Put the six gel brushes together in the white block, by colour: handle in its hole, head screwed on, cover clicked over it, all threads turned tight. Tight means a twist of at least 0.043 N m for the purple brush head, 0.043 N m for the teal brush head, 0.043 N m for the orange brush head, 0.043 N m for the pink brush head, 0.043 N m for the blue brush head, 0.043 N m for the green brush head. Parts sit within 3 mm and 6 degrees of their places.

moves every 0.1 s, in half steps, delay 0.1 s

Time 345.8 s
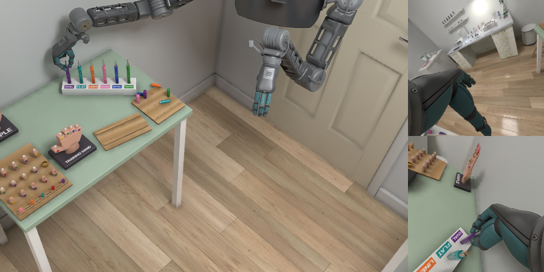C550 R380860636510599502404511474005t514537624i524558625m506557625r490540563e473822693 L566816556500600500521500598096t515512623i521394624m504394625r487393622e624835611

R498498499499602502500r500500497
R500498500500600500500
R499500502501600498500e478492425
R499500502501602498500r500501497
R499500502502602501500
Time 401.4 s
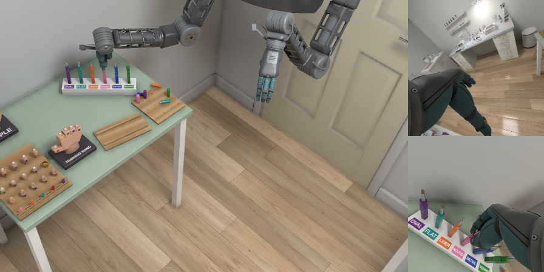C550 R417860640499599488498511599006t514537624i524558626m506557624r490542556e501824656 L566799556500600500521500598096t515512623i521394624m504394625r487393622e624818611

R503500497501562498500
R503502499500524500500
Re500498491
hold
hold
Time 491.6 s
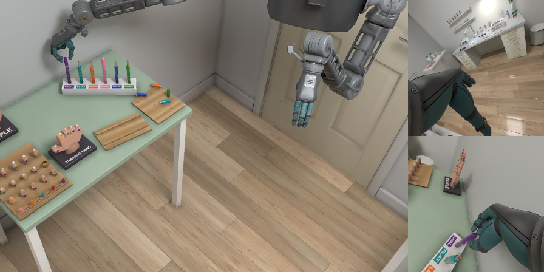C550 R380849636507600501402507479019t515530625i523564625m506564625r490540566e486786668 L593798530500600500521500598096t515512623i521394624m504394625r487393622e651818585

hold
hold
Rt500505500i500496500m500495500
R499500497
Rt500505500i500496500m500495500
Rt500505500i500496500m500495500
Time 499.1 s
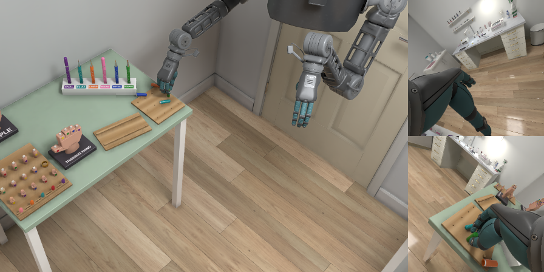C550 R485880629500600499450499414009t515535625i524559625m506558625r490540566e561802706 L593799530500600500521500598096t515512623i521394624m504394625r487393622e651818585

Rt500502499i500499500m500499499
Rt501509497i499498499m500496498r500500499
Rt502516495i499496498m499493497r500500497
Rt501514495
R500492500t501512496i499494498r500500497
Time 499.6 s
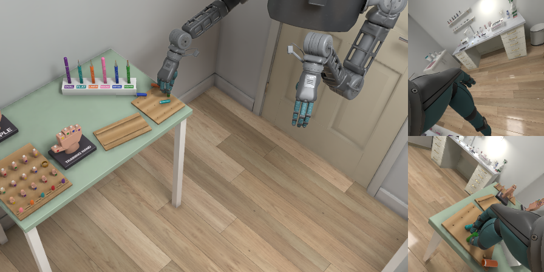C550 R485880629500600499450499414005t516537624i524558625m507557625r490540565e561802706 L593799530500600500521500598096t515512623i521394624m504394625r487393622e651818585

R500476500r500500497
R500456500
R500440500t500511497r500500497
R500438500
R500448500499500497500r500501497e502488510
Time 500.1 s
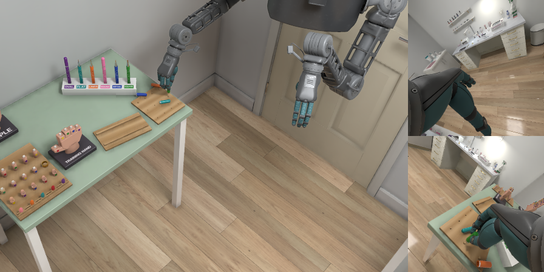C550 R485872629500600499450499413004t516538624i524557625m506556625r490540560e561800708 L593799530500600500521500598096t515512623i521394624m504394625r487393622e651818585

R500468500
R498486499
Rt500511496r500501499
R500500500
hold
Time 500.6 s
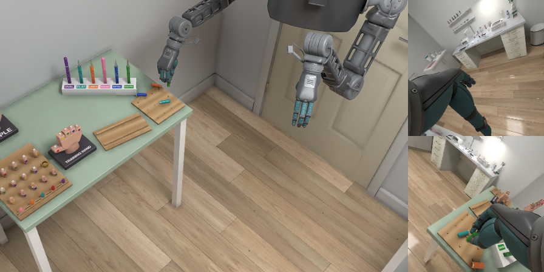C550 R485864629501600499450500413004t516538624i524557625m506556625r490541557e562798709 L593799530500600500521500598096t515512623i521394624m504394625r487393622e651818585

R498488499t499510497r500501499
R493468501499502502500m500495498
R483444504499506502500t499509497i499495498
R474426510500512500500
R455418513500518500500
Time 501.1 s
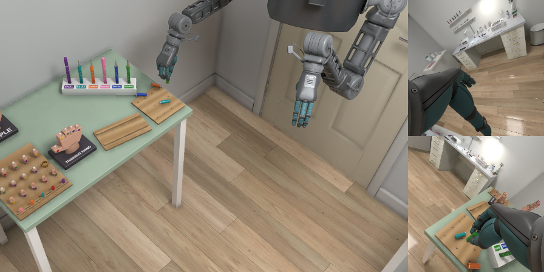C550 R484858629500600499448499414005t515537625i524557625m506556625r490543556e561796710 L593799530500600500521500598096t515512623i521394624m504394625r487393622e651818585

R437420518500524500500t500509497i499496499
R423432521499530502500
R413448525499534502500m500495498
R407466527499536502500
R407478527499536502500
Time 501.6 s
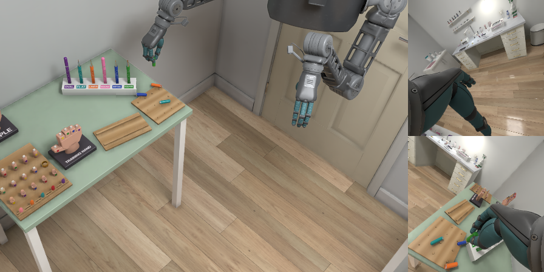C550 R468840634499600498430498428005t515537624i524557625m506556626r490543556e553797710 L593799530500600500521500598096t515512623i521394624m504394625r487393622e651818585

R415488524499534502500
R427498522499530502500t500510496i499495498m500494497
R442504518501524503500t501512496i498494498
R454508515501520503500t500508497i499496498m500495497
R470510509502512501500m500495498
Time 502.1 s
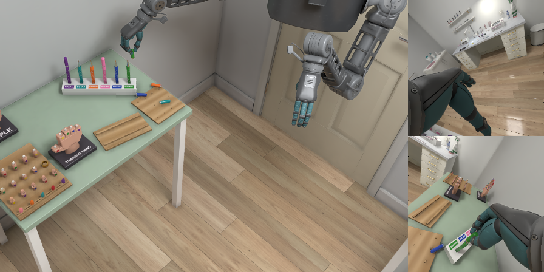C550 R447837640498600498413497451004t515537624i524557625m506556625r490543556e542802705 L593799530500600500521500598096t515512623i521394624m504394625r487393622e651818585

R487514505500506500500
R497512501
hold
hold
hold
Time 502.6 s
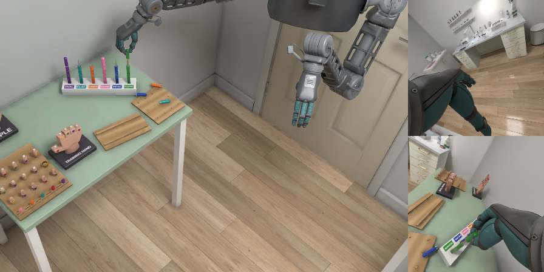C550 R443840641498600498410497456005t515537624i524557625m507556625r490543556e541804703 L594799530500600500521500598096t515512623i521394624m504394625r487393622e651818585

R501502498504500502500
R499504497505500504500
R499506497
R500508500
R502510501
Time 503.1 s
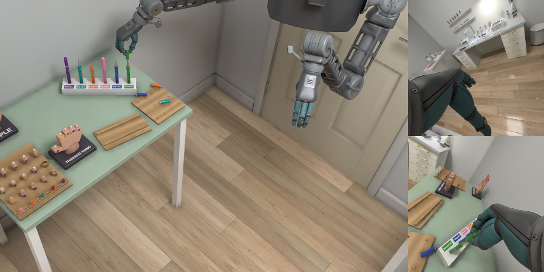C550 R443840641496600500410496456005t515537624i524557625m507556625r490543556e541804703 L593799530500600500521500598096t515512623i521394624m504394625r487393622e651818585

R500512500
R500512500
R500514500
R500518500
R500520500
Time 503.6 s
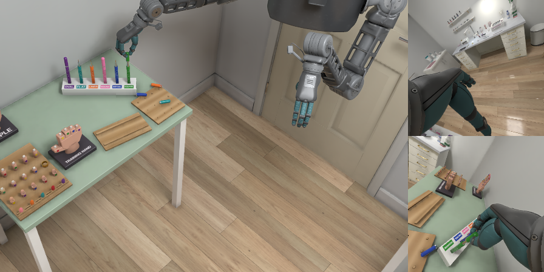C550 R443843641496600500410496456005t515537624i524557625m507556625r490543556e542805702 L593799530500600500521500598096t515512623i521394624m504394625r487393622e651818585

R500520500
R500520500
R500518500
R500514500
R500508500
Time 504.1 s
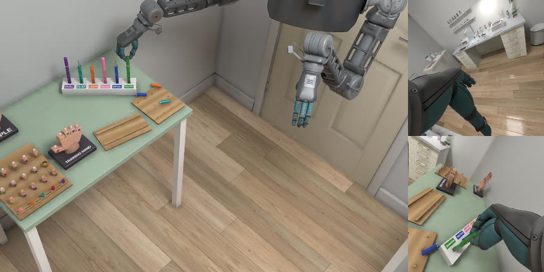C550 R443849641496600500410496456005t515537624i524557625m507556625r490543556e542806701 L593799530500600500521500598096t515512623i521394624m504394625r487393622e651818585

R500506500
hold
hold
hold
Rt500504499i499498500m500497499
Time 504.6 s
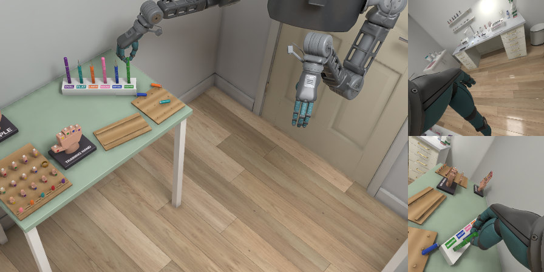C550 R443850641496600500410496456005t515537624i524557625m507556625r490543556e543806701 L593799530500600500521500598096t515512623i521394624m504394625r487393622e651818585

R500500500500502500500t500501500i500499500m500499500
R500498500t500498500i500502500m500502500
R500494500501500498500t500496500i500504500m500504500
R496480500503498488500t500495500i500507500m500508500r500499502
R490468498504498480500t500495500i500506500m500507500r500499505
R478472490503500484500t500497500i500502500m500504500r500499505
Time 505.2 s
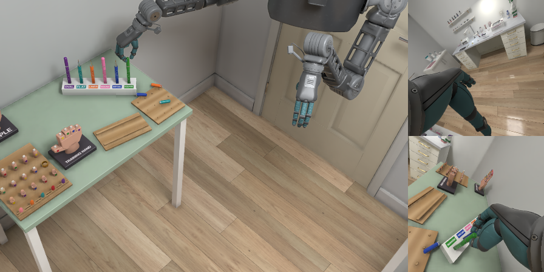C550 R443847641501600501410501456015t515532624i524562625m507562626r490542557e541806701 L594799530500600500521500598096t515512623i521394624m504394625r487393622e651818585

R473486488r500499506
R482500490m500499500r500499505
R493508497r500499504
R500512500r500499503
R502514501
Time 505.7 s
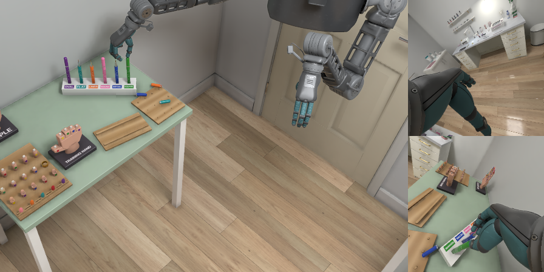C550 R439845639506600502410506456019t515530624i524563625m507564626r490541565e532804700 L593799530500600500521500598096t515512623i521394624m504394625r487393622e651818585

R503516503
R507520505501500498500
R508524506
R511528505501502498500
R511532505501502498500t502499501
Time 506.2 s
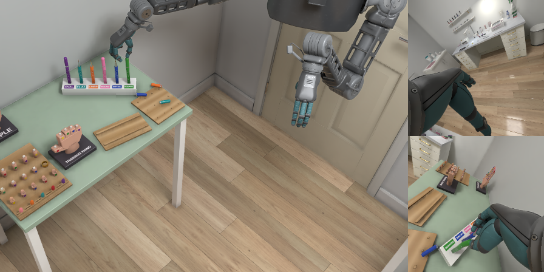C550 R438846639506600502411507456018t514531624i524563625m507564626r490540566e532804700 L593799531499600500521500598096t515512623i521394624m504394625r487393622e651818585

R511534505
R511534505
Rt503498502
R514534504
hold
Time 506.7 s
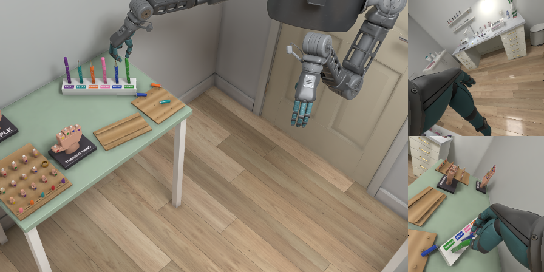C550 R438846639507600503410507456017t514531624i524563625m507564626r490540566e532804700 L593799531499600500521500598096t515512623i521394624m504394625r487393622e651818585

Rt503497502
Rt504497502
Rt504496502
hold
hold
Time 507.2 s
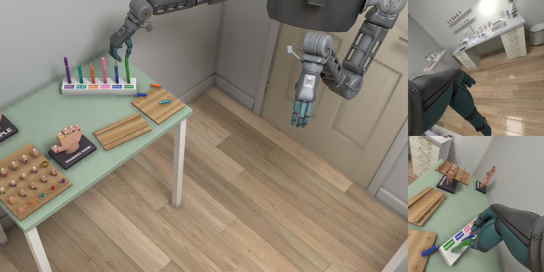C550 R438846639507600503410507456017t515532624i524563625m507564626r490540566e532804700 L593799531499600500521500598096t515512623i521394624m504394625r487393622e651818585

R514534502t504495502
R513534499
R512534497
R513534495t504495502
R515536496
R515534496
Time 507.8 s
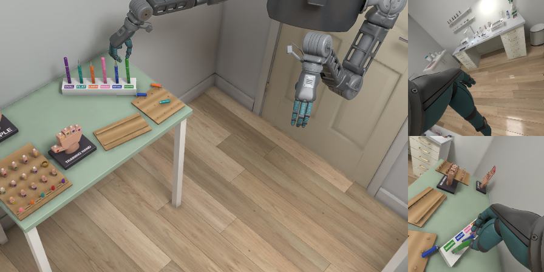C550 R438846638507600503410507456019t515530625i524563625m507564626r490540566e531804699 L593799531499600500521500598096t515512623i521394624m504394625r487393622e651818585

R515536496t504497501
R516536494
Rt505498501
hold
Rt507499500
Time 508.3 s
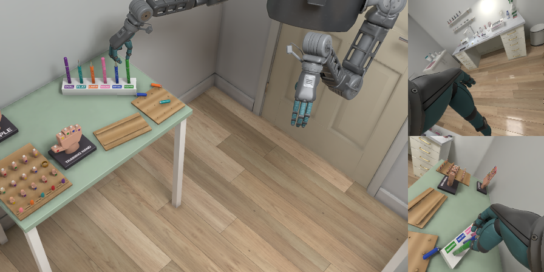C550 R438846637507600503410507456020t513528625i524563625m507564626r490540566e531805699 L593799531499600500521500598096t515512623i521394624m504394625r487393622e651818585

hold
R512534503t507500500
R509524504t507500501
R508514506
R506504507497500503500t506501501
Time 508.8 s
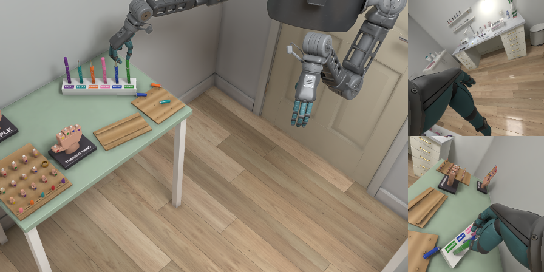C550 R439846637507600503410508456020t515529624i524563625m507564626r490540566e531805699 L593799531499600500521500598096t515512623i521394624m504394625r487393622e651818585

R501496507t505500501
R499492506t504500501
R501490507t502500501
R514494513t497501500
R526502516502500501500t495501499
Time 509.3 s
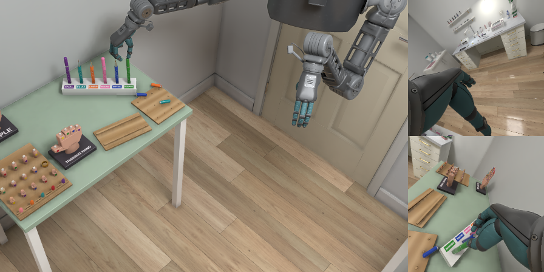C550 R439844639506600502410506456019t520529625i524563625m507564626r490540566e532804700 L593798530500600500521500598096t515512623i521394624m504394625r487393622e651818585

R521516511
R511526505
R503526499t499500500
R500520500
R500512500
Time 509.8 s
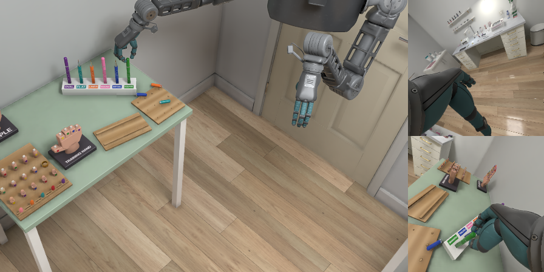C550 R443849641506600503410507456018t516530624i524563625m507564626r490540566e537805701 L593798530500600500521500598096t515512623i521394624m504394625r487393622e651818585

hold
hold
hold
Rt500506500i500496500m500494500
hold
Ri500496500m500494500
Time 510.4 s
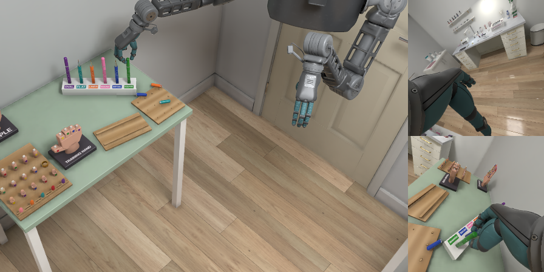C550 R443850641506600503410507456014t515533625i524561625m507561626r490540566e537805701 L593799530500600500521500598096t515512623i521394624m504394625r487393622e651818585

Rt500505499i500495500m500494499
Rt500501499m500494499
Ri500499500m500498499
Rt500506498i499499499m499498499r500500499
Rt501512497i499498499m499497498r500500497
